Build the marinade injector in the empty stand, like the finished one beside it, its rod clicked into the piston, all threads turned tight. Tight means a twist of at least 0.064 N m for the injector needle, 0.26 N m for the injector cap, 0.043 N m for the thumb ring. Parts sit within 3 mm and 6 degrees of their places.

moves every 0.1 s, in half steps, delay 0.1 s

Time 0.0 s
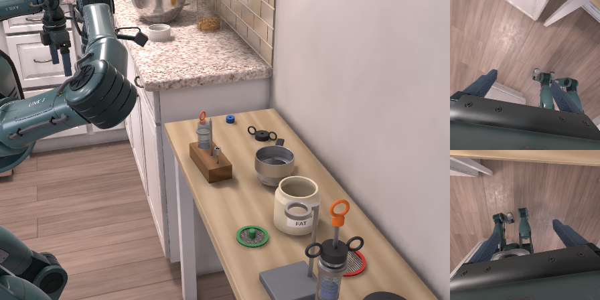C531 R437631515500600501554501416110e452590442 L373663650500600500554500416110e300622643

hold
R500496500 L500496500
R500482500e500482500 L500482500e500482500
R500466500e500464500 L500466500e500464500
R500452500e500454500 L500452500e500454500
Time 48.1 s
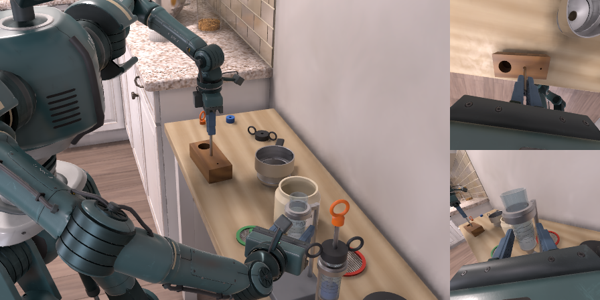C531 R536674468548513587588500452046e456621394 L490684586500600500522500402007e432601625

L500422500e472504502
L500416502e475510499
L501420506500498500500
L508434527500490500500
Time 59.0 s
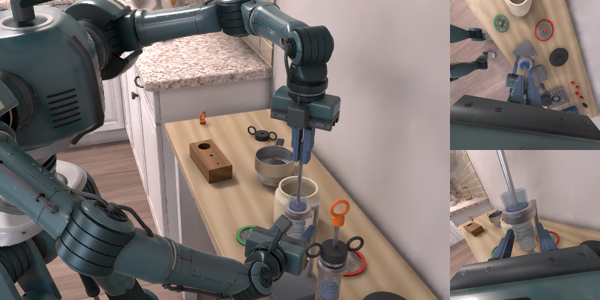C531 R536674468548513587588500452046e456621394 L535636466500600500588500453007e507586535

L500552498
L498540498
L498528500
L500520500
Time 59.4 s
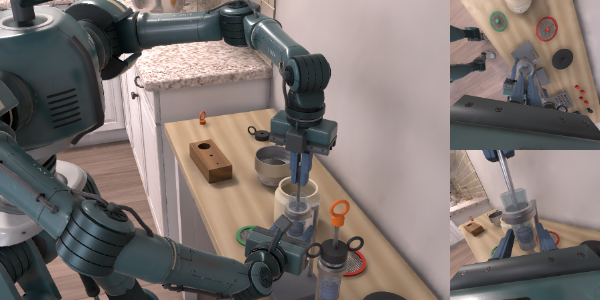C531 R536674468548513587588500452046e456621394 L535647466500600500588500453007e508592536

L500510500
L500504498
hold
hold
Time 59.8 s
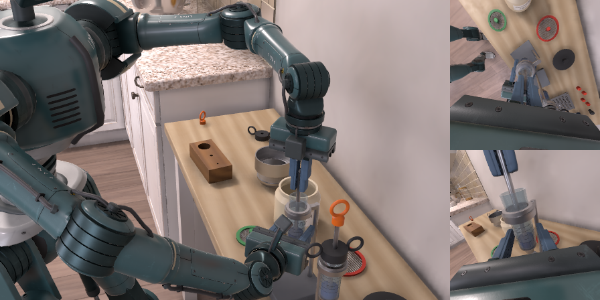C531 R536674468548513587588499452046e456621394 L535650466500600500588500453007e509593536

L498502500498500500515
hold
hold
hold
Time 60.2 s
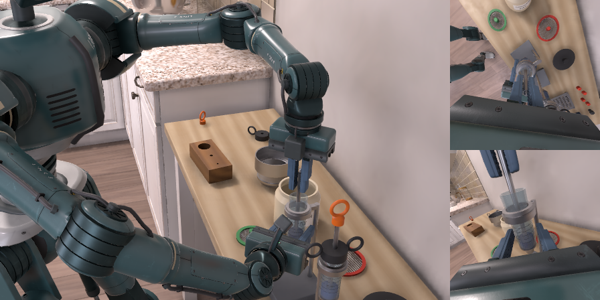C531 R536674468548513587588499452046e456621394 L535650466500600500588500453016e509593536

hold
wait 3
L502496500
L502478500
L500456500
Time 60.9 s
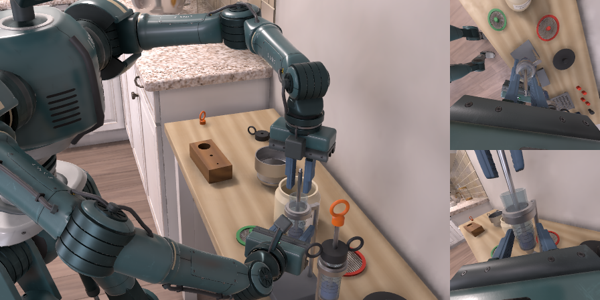C531 R536674468548513587588500452046e456621394 L535649466500600499588500453022e509593536

L500438500
L500434502502500500540
L502448518502500500540
L505472542500498500538
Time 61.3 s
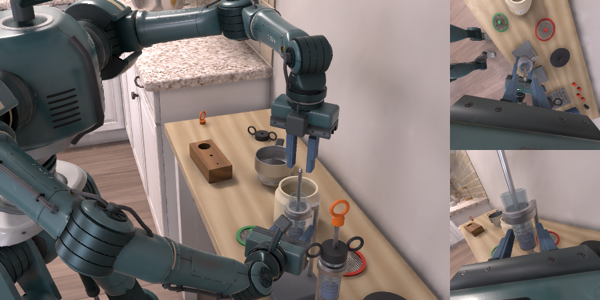C531 R536674468548513587588499452046e456621394 L535637466500600500588500453031e508588536

L509496574500486500500
L511510596500468500500e502498591
L511522606500442500500e496500601
L510526608500420500500
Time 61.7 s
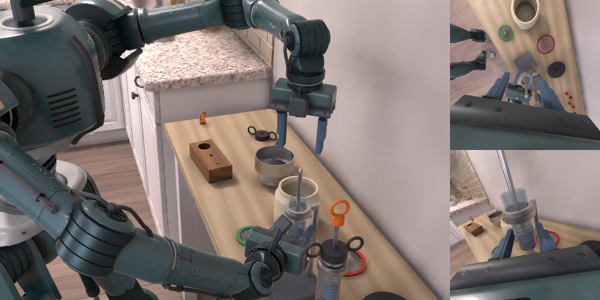C531 R536674468548513587588500452046e456621394 L537636483501600500595499468064e508586549

L510532606500408502500
L510534606500404502500
L508536607500404500500
L506536607500406500500
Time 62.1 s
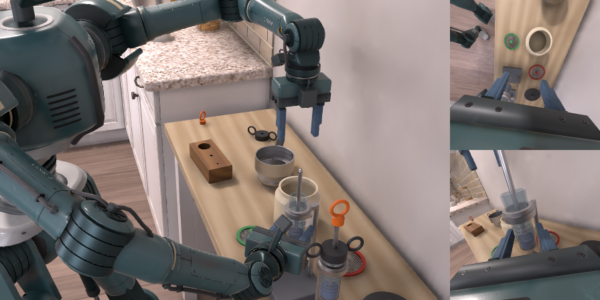C531 R536674468548513587588500452046e456621394 L538643505500600500594500534064e505588570

L505536605500406500500
L505538605500404500500e460512575
L503538605500406502500
L503536605500406500500
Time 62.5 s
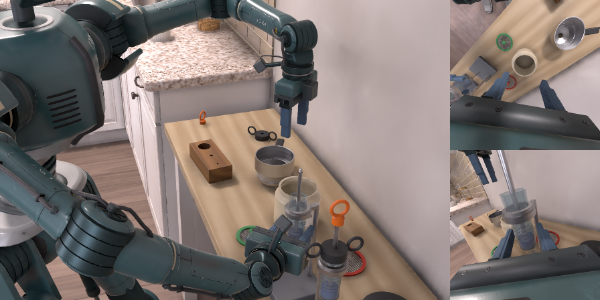C531 R536674468548513587588500452046e456621394 L539651528501600500551500586064e497592588

L501536604500406500500
L499536604500406500500
L497536605500406500500
L497536607500406500500
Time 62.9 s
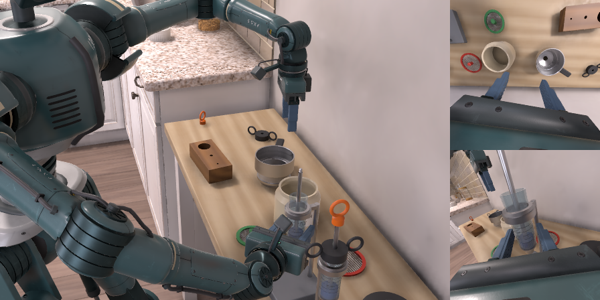C531 R536674468548513587588500452046e456621394 L539659551500600500484500599064e487597602

L495536607500406500500
L495534605500406500500
L493534606500406502500
L493534606500406502500
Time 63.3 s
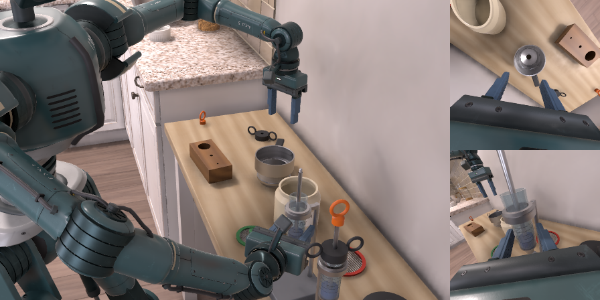C531 R536674468548513587588499452046e456621394 L537666573500600500424500566064e475601612

L491534606500406500500
L489534606500406500500
L487534605500406500500
L487536605500406500500
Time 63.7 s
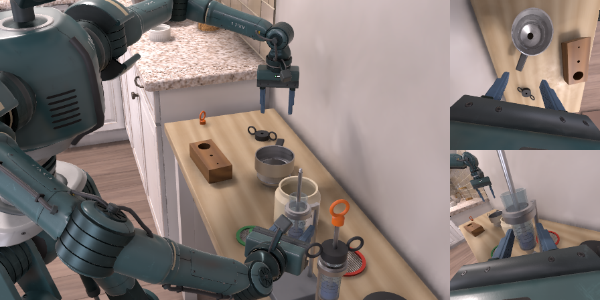C531 R536674468548513587588499452046e456621394 L534674596500600500400500502064e466603617

L487536605500406500500
L484538603500406500500
L484544599500410500500
L484552593500420500500
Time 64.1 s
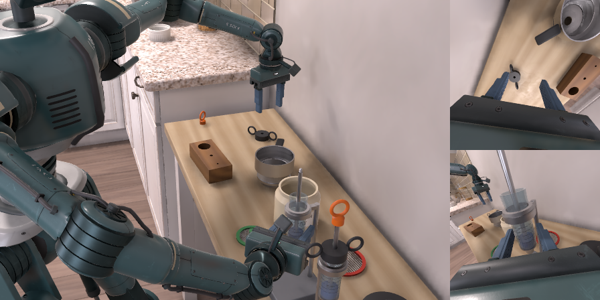C531 R536674468548513587588499452046e456621394 L531682618500600499422500437064e460603619

L488560570500446500500
L490564543502470500500
L496556519
L499542506500498500500e527504490
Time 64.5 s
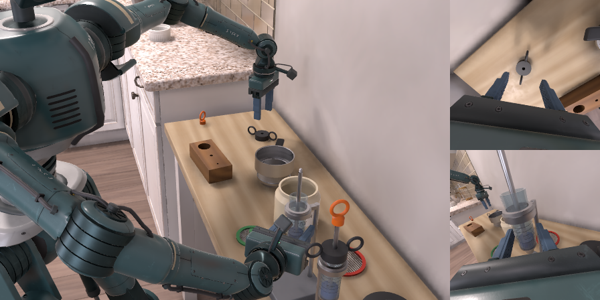C531 R536674468548513587588499452046e456621394 L528694631500600500449500414064e462605618

L500526500e519500492
L500512498e512500498
L500506498
hold
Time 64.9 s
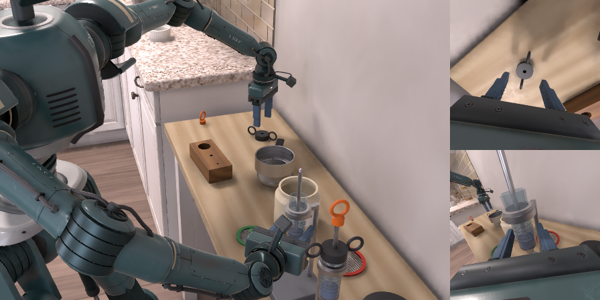C531 R536674468548513587588500452046e456621394 L528699631500600500449500414064e466605617

L500500500
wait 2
L500518500
L500540502
L500552502
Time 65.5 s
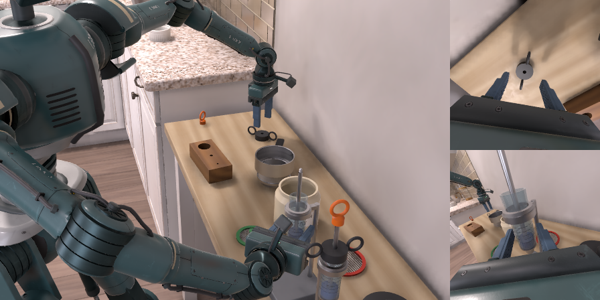C531 R536674468548513587588499452046e456621394 L528700631500600500449500414064e467605616

L502554500
L500544498
L498532500
L500518500
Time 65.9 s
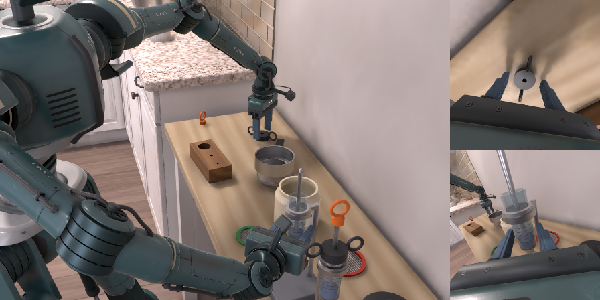C531 R536674468548513587588500452046e456621394 L528711631500600500449500414064e473610613

L500508500
L500502500
hold
hold
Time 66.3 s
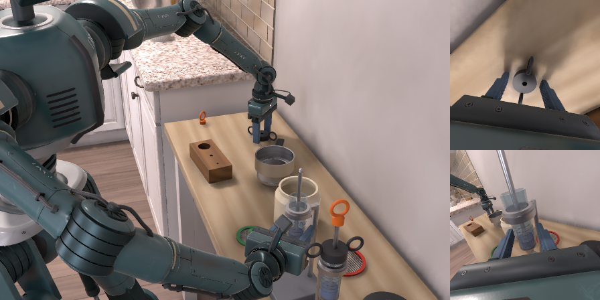C531 R536674468548513587588499452046e456621394 L528713632500600500449500414064e474611612

hold
L500500500500500502472
hold
L500500500500500500500
L500500500
hold
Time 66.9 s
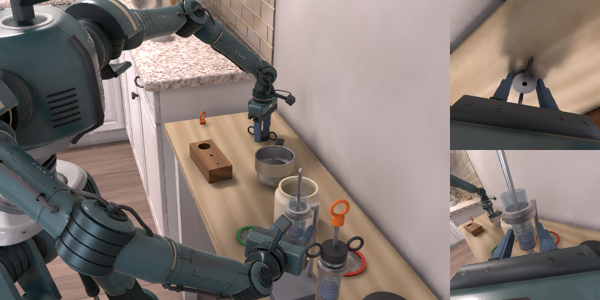C531 R536674468548513587588500452046e456621394 L528713632500600500449500414045e474611611

hold
L500488500
L500468500
L503446487
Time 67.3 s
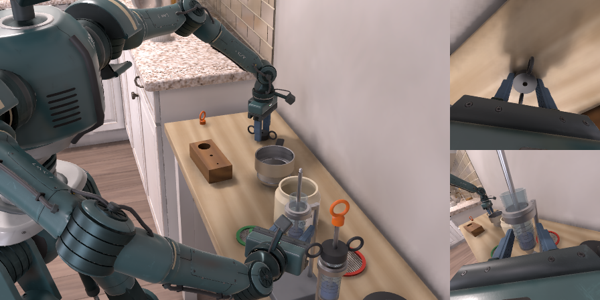C531 R536674468548513587588500452046e456621394 L528712632500600500448500414044e474611612

L507430466500502500500
L511424445500508500500
L513426426500514500500
L515434411500518500500
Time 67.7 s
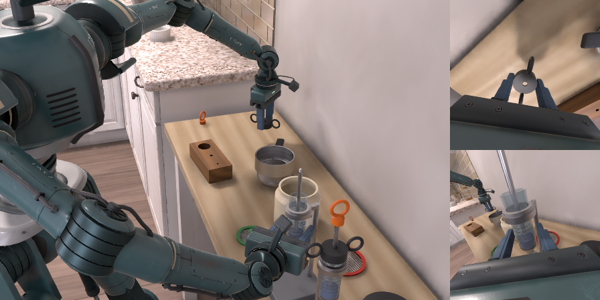C531 R536674468548513587588499452046e456621394 L530697623500600500445500416044e466605616

L515440405500520500500
L513442405500522500500
L513446403500522500500
L511448402500522500500
